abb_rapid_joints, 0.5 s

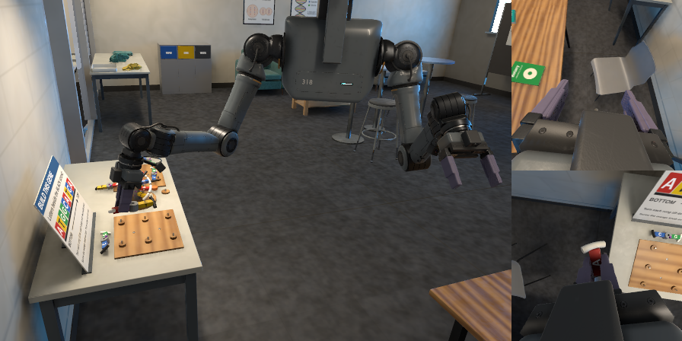R joints 18 17 29 87 11 -95 5, 491 -594 302, 18 -21 -96, -74 -67 0, 17. L joints 14 12 2 123 -12 -89 26, 573 314 490, 73 18 -65, 24 -97 0, 94. Torso joints 648. Base. Camera 1423 -146 854, -91 -6 -40, -8 100 4
T_ROB_R: MoveAbsJ [17.6,16.8,29.2,86.9,10.6,-95.1,5.1], vmax, fine, tool0;
T_ROB_R: g_MoveTo 16.9;
T_ROB_L: MoveAbsJ [14.1,11.7,1.7,123.0,-11.7,-89.5,26.0], vmax, fine, tool0;
T_ROB_L: g_MoveTo 94.0;
Set_torso [647.9];
Set_base [0.0,0.0,0.0];

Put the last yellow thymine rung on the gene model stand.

T_ROB_R: MoveAbsJ [17.6,16.8,29.3,86.9,10.6,-95.1,5.0], vmax, fine, tool0;
T_ROB_R: g_MoveTo 0.0;
T_ROB_L: MoveAbsJ [14.0,11.8,1.6,123.1,-11.6,-89.5,26.2], vmax, fine, tool0;
Set_base [-28.7,-12.9,-8.9];
